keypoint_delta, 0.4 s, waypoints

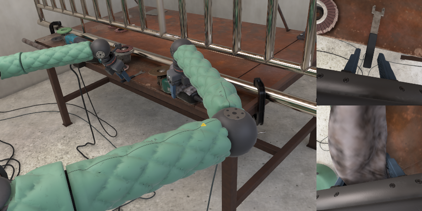R 28 641 1161, -6 97 24, 90 -5 44, 64. L -233 662 1392, 35 88 33, 69 0 -72, 40. Camera 678, -5 51 86, 99 11 0

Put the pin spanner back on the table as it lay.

R500497500510500505492500496 L548489545417529421417528422
